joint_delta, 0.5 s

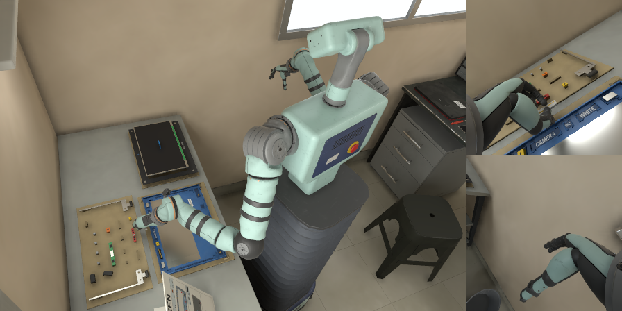R joints 20 18 4 115 56 -119 49, 467 -277 1061, 0 0 -100, 100 0 0, 81, tips 13 -10 103, 18 89 104, 3 90 105. L joints -28 21 20 106 19 -62 89, 235 539 857, 30 -7 -95, -24 -97 0, 0, tips 15 -30 91, 15 -47 92, 6 -37 57. Torso joints 400. Base. Camera -448 761 2005, 51 -45 -73, -59 -80 9

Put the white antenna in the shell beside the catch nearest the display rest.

R499500500500499502499500 L574441464487419453540501t500497499i500502499m500500500 T501 B500500500
